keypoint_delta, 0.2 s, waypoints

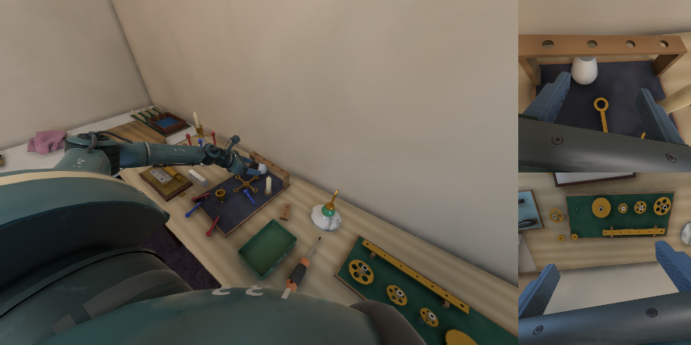R 444 118 30, 0 100 0, -84 0 54, 110. L -25 488 580, 73 58 37, 45 1 -89, 75. Base. Head 32 42. Camera 577, 0 67 74, 100 0 0

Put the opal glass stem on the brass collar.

R500500500 L503525527500498502498497502 B500500500
